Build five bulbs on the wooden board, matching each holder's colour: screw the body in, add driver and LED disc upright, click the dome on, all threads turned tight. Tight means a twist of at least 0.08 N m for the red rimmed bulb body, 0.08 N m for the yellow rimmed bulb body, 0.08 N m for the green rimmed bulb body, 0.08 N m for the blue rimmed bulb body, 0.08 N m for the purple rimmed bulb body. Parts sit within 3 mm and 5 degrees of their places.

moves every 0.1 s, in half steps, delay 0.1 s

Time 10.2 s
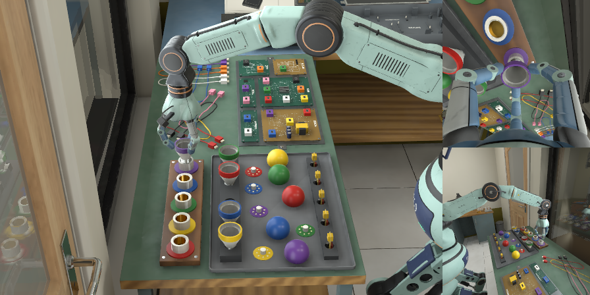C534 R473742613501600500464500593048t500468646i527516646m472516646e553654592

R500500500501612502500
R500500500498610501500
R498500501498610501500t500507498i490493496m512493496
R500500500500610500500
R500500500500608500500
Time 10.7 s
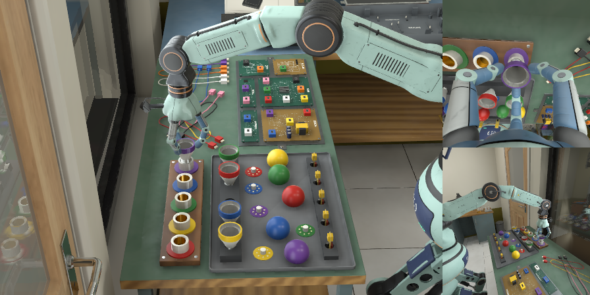C534 R473742613500600499555500584048t500468646i527516646m472516646e553654593

R500500500500608500500
R500500500500606500500
R500500500500584500500
R500500500500556500500
R500500500500528500500
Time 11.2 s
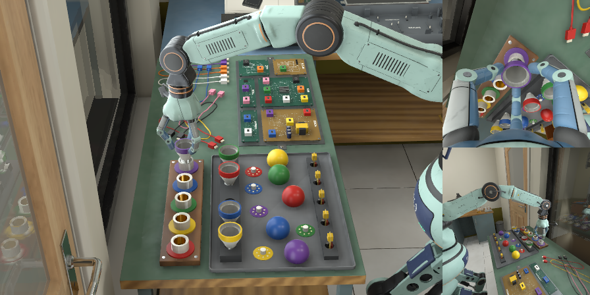C534 R473742613500600499600500503048t500468646i527516646m472516646e553653593

hold
hold
R498500501502498499500t500506498i492496497m508494497
R498500501502492499500t500502499i497499499m503498499
R498500501500476500500t500499500i501500500m499501500
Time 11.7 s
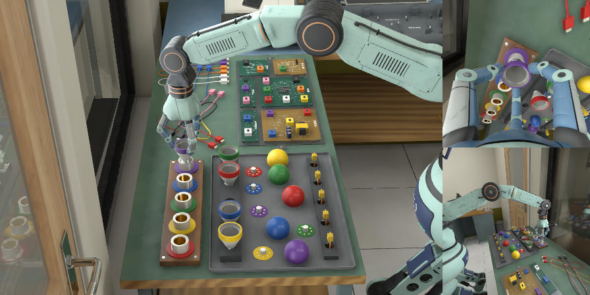C534 R473742613500600500600500491048t500468646i527516646m472516646e553654593

R500500500500454500500t500497500i503501500m498502500
R500500500500428500500t500497500m498501500
R497500499500408500500
R498500501500400500500i502501500m498501500
R500500500500398500500t500499501
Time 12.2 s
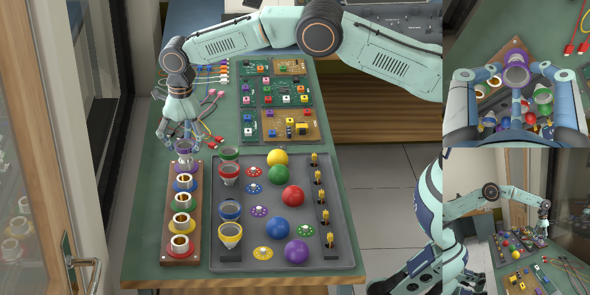C534 R472742613500600500586500551055t500464646i530518646m469518647e553654592

R500500500500398500500
R499500498500400500500
R499500498500398500500
R500500500502398499500
R500500500502398499500
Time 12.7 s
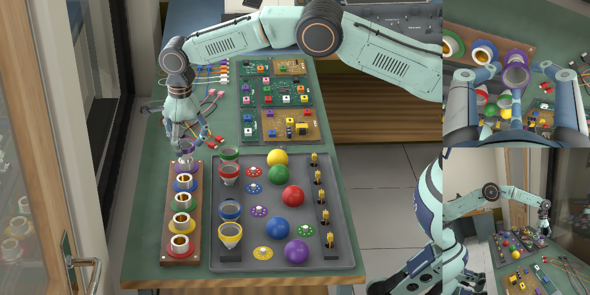C534 R472742613500600500516500599057t500464647i532518646m468519647e553654592

R501500497500400500500
R501500497500398500500
R500500500499398498500
R500500500499400498500
R500500500500400500500
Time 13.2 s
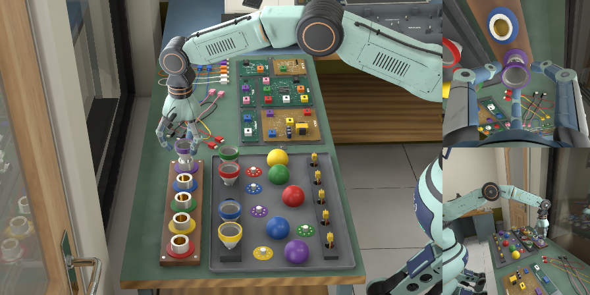C534 R472742613500600500421500561057t500464647i532518646m468519647e553654592

R502500499500398500500
R502500499502398499500
R501500502502398499500
R500500500500398500500
R502500499500400500500
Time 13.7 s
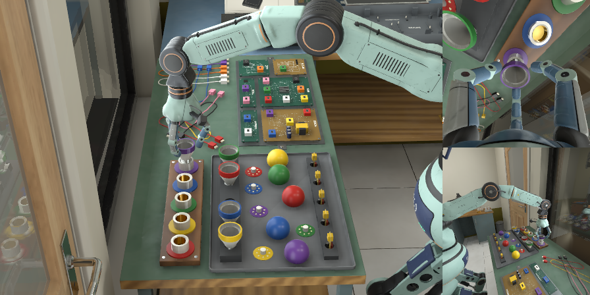C534 R473742613500600500402500479057t500464647i532518646m468519647e553653592

R503500501500398500500
R501500502502398499500
R501500502502400499500
R500500500500400500500
R500500500500400500500
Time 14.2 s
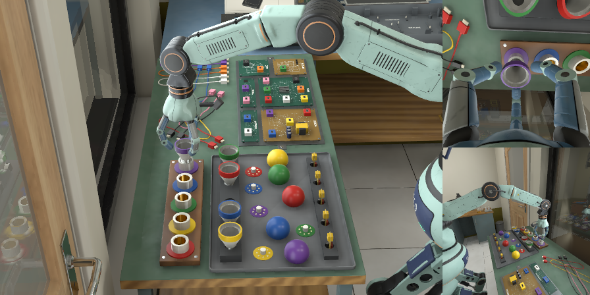C534 R473742613500600500462500408057t500464647i532518646m468519647e553653592

R500500500502398499500
R500500500502406499500
R500500500500440500500
hold
hold
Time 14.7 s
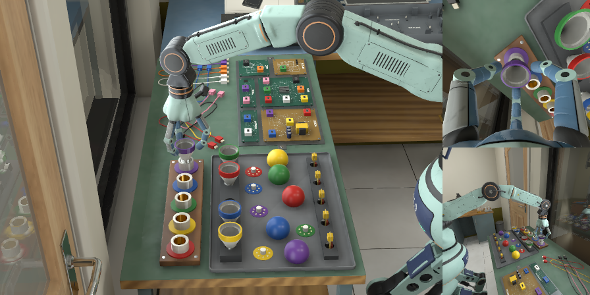C534 R473742613500600500542500409057t500464647i532518646m468519647e553653592

hold
R500500500500502500500t500505500i496498500m504497500
R500500500500504500500
R500500500500508500500t500505500i496498500m504497500
R500500500500514500500t500501500i496498500m505498500
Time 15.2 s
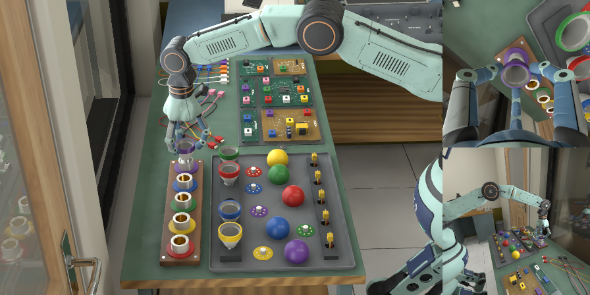C534 R473742613500600500541500409050t500467647i529517646m471516647e553653592

R500500500500528500500i496497500m505498500
R500500500500548500500t500504499i497498499m503498499
R500502500500576500500t500508497i493496497m507496497
R500502500500598500500t500511497i489494496m511493496
R501500497498606501500m511493496
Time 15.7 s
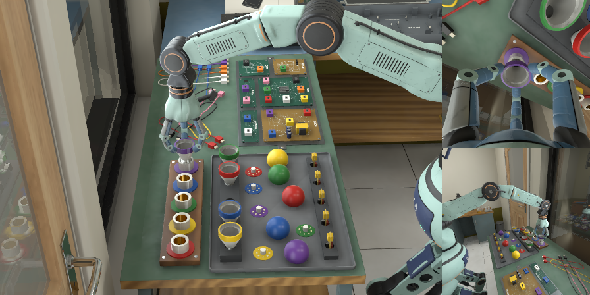C534 R473742613500600500494500400047t500468646i527516646m473516647e553653592

R501500497498608501500
R499500498500610500500
R499500498500610500500
R499500498498610501500
R499500498498608501500
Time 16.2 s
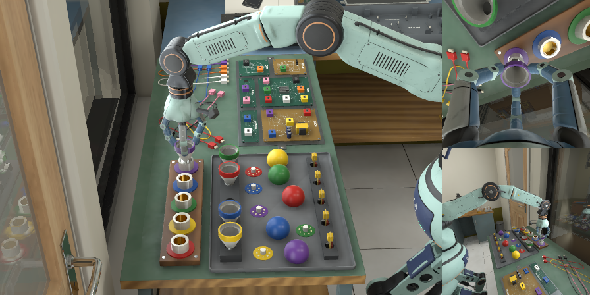C534 R473743613500600500411500454046t500468647i526515646m473515647e553653592

R499500498498610501500
R499500498500610500500
R497500499500610500500
R497500499499608503500
R497500499499610503500
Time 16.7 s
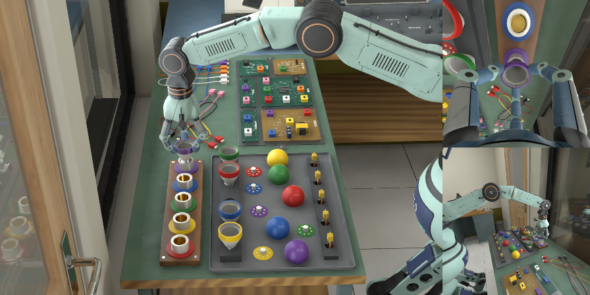C534 R473743613500600500422500562046t500469647i526516646m472515647e553654592

R497500499500610500500
R497500499500612500500
R497500499501610502500
R498500501499608503500
R498500501499608503500
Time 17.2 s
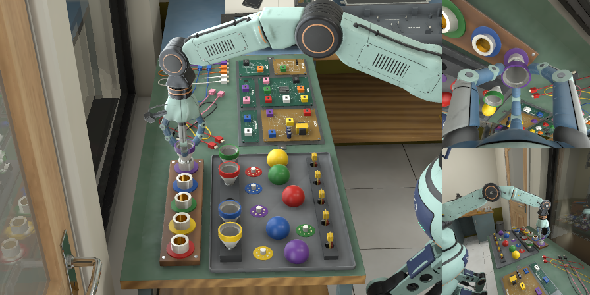C534 R473743613501600500505500600046t500469647i526516646m472516647e553654592

R498500501501610502500
R498500501500610500500
R498500501500610500500
R500500500500610500500i491492496
R500500500501606502500
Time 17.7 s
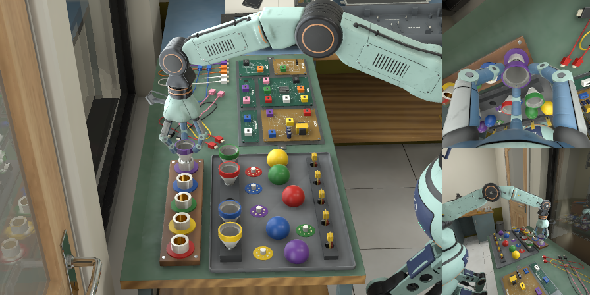C534 R473743613500600500593500537046t500469647i527516646m473516647e553654593

R500500500501598502500
R500500500500560500500
R500500500500520500500
hold
hold
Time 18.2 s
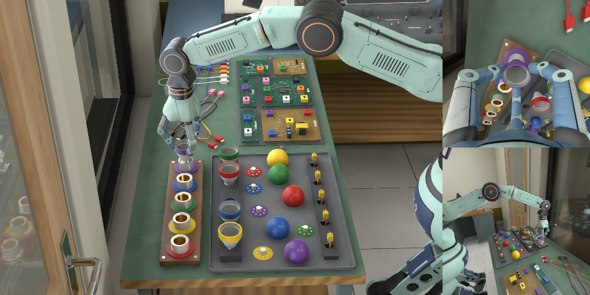C534 R473743613500600500600500491046t500469647i527516646m473516647e553653592

R498500501500498500500t500506498i492495497m508494497
R498500501500492500500t500502499i497498499m503498499
R501500502500474500500t500499500i501500500m499501500
R500500500500452500500t500497500i503501500m497502500
R498500501502428499500t500495500i505502500m496502500
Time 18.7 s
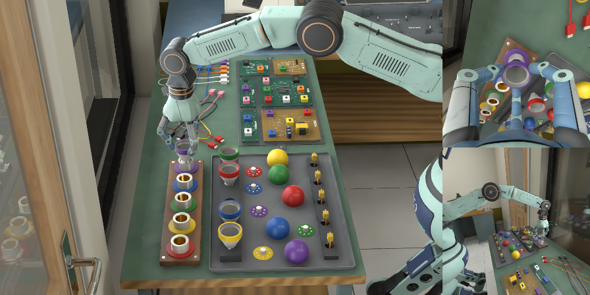C534 R473743613500600500600500505049t500468647i528517646m472517647e553653592

R498500501502408499500m497502500
R500500500500398500500i502501500
R500500500500398500500
R499500498500398500500
R499500498501396497500
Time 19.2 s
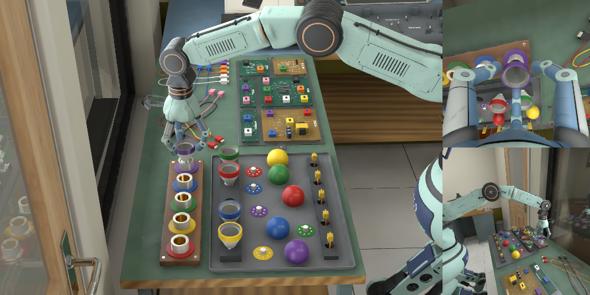C534 R472743613500600500558500581058t500463647i532518647m468519647e553654592

R499500498502398499500
R500500500500396500500
R500500500500396500500
R500500500499396498500
R501500497499398498500
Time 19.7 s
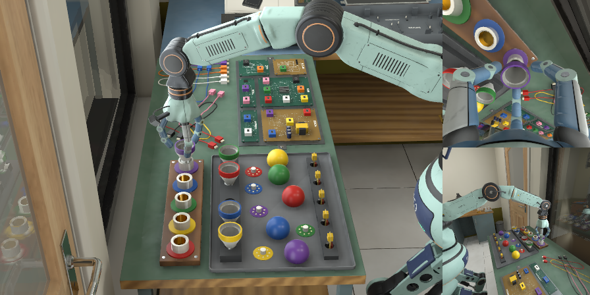C534 R472743613500600500455500589058t500463647i532518647m468519647e553654592

R502500499500398500500
R500500500500396500500
R500500500502396499500
R500502500502398499500
R502500499500398500500
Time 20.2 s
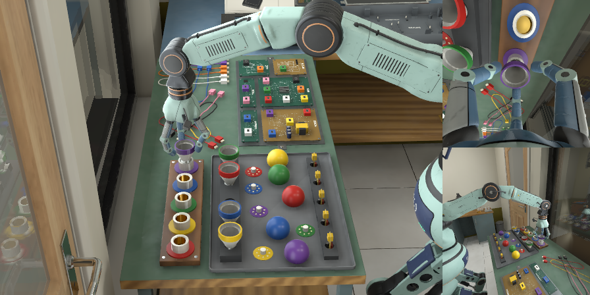C534 R472743613500600500402500522058t500463647i532518647m468519647e553654592

R502500499500396500500
R501500502500396500500
R500500500500398500500
R500500500502396499500
R502500499502396499500
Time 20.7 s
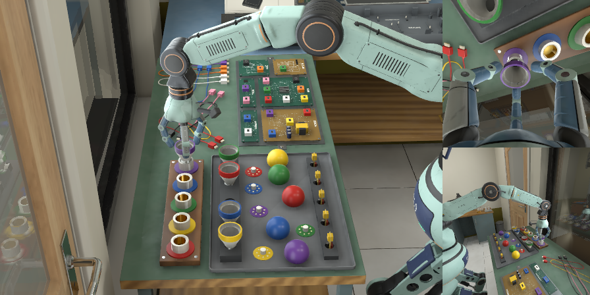C534 R473743613499600500428499431058t500463647i532518647m468519647e553653592

R503500501502396499500
R501500502500398500500
R499500503499398498500
R498500501502398499500
R500500500500404500500
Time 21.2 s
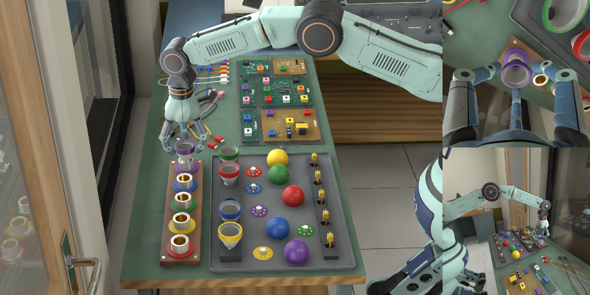C534 R473743613500600500517500402058t500463647i532518647m468519647e553654593

R502500499500440500500
R501500502500478500500
hold
hold
R499500498500504500500t500505500i496498500m504497500
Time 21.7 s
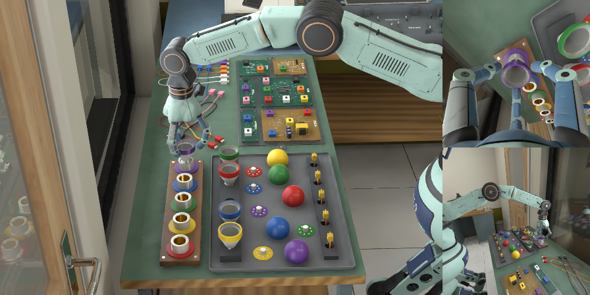C534 R473743613500600500552500415058t500463647i532518647m468519647e553653593

R499500498500506500500
R500500500500508500500t500505500i496498500m504497500
R500500500500512500500t500501500i496498500m505497500
R500500500500528500500i499499500m505497500
R502500499500548500500t500504499i496498499m504498499
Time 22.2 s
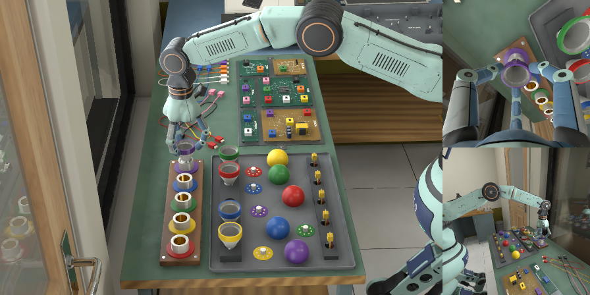C534 R473743613500600500540500408049t500467647i528516647m473516647e553654592

R502500499500576500500t500508498i492496497m507496497
R500502500500598500500t500511497i488494496m511494495
R500502500500608500500i489494496
R501500497500608500500
R499500498500608500500m511493496
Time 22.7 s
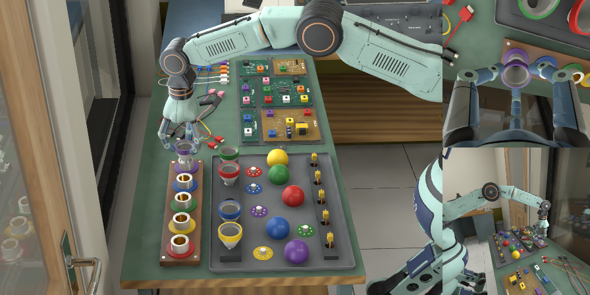C534 R473743613500600500463500407047t500468647i527516646m473516646e553653592

R499500498498610501500t500509497i491494497
R499500498498610501500
R499500498500610500500
R499500498500610500500
R499500498499610503500
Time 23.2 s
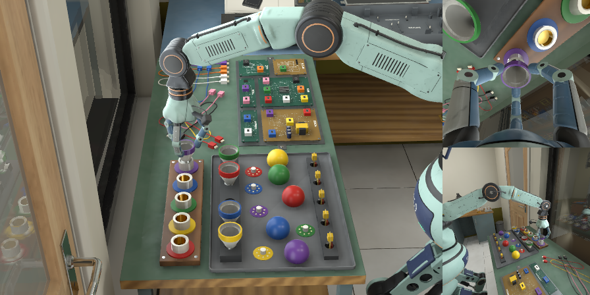C534 R473743613500600500400500495047t500468647i527516646m473515646e553654592

R499500498499610503500
R497500499500610500500
R497500499500612500500
R497500499499610503500
R497500499499608503500
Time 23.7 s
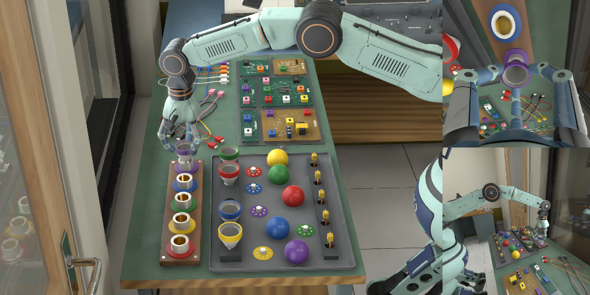C534 R473744613500600500438500578047t500468646i526516646m472515646e553654592

R497500499500608500500
R497500499500610500500
R497500499501608502500
R498500501501596502500i492492497m512494496
R498500501499582503500
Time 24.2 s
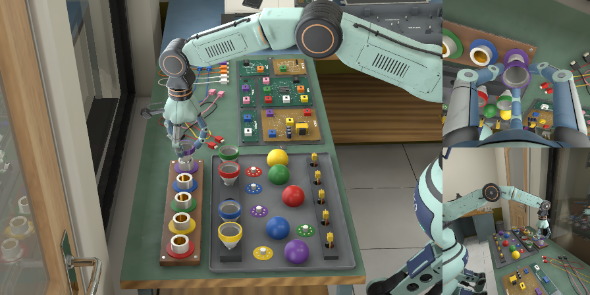C534 R473744613500600500541499591047t500469646i527516646m473516646e553654592

R498500501499570503500
R498500501500558500500
R498500501500554500500
R498500501500552500500
R498500501500552500500
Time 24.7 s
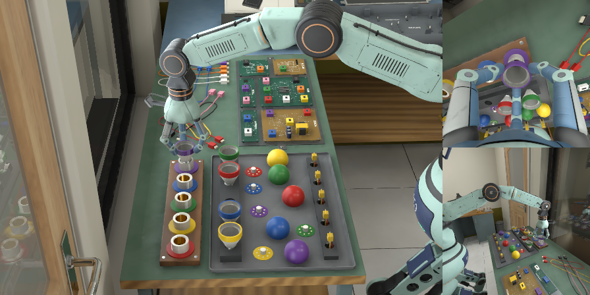C534 R473744613500600500582500558047t500469646i527515646m473516646e553654592

R498500501501552502500
R498500501501552502500i490494497m510492496
R498500501500550500500
R499500503500538500500
R500500500500500500500i488495496m509490496
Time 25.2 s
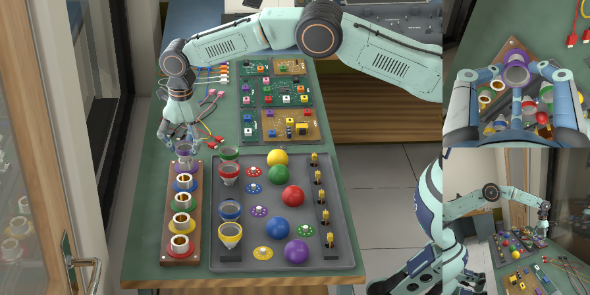C534 R473744613500600500599500512047t500469646i529514646m474517646e553654592

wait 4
Rm508492497
Rt500504499i495498499m504496499
R500498500t500499500i501500500m499500500
R500496500t500498500i502501500m498501500
R500494500498496501500t500496500i504502500m496502500
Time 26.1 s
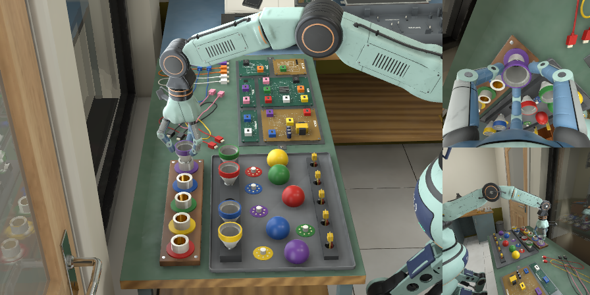C534 R473744613500600500598500518048t500468646i528516647m473517647e553654592

R500478500500476500500t500490500i509505500m491505500
R502464496500452500500i508505500
R515460466500424500500i505504500m494503500
R530466436500404500500
R539478420500398500500
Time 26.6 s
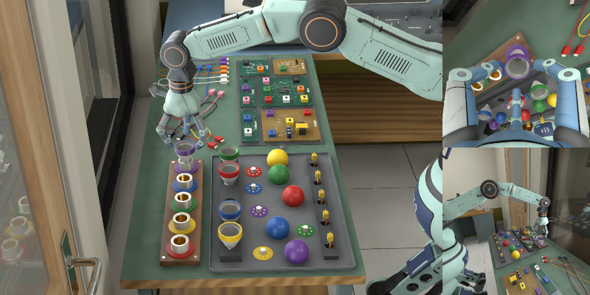C534 R474737610500600500586500551068t500458646i537521647m464521647e555648590

R542488413500394500500
R542496413502394499500
R542500413501394497500
R543502410499394498500
R543502410499396498500
